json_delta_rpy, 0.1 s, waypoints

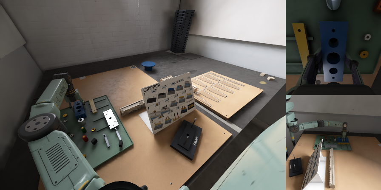R 917 99 45, 0 1 -100, -3 100 1, 58. Base. Camera 230 -44 576, 67 -41 -62, -52 -86 0

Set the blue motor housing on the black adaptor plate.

{"arm": {"position": {"x": 0.0, "y": 0.0, "z": 4.0}, "rotation": {"roll": -0.1, "pitch": 0.0, "yaw": 0.0}, "grip": 0.37}, "base": {"forward": -0.3, "left": -0.1, "turn_left": 0.0}}
